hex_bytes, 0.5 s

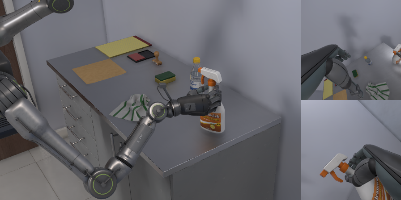R 187 774 1408, 59 1 81, 80 -11 -59, 23, tips 17 33 148, 25 74 149, 4 74 149, -14 79 144, -32 78 130. L -74 415 1617, 0 100 0, -85 0 -53, 114, tips 18 13 147, 25 -124 148, 5 -124 149, -15 -125 145, -33 -123 122. Camera 991, -3 50 87, 100 7 0

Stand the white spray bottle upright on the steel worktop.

85E49746089081C7F0ED48008008008008008008008008008008008007F58118038017FF800800800800000800800800800800800800800800800800800800800800
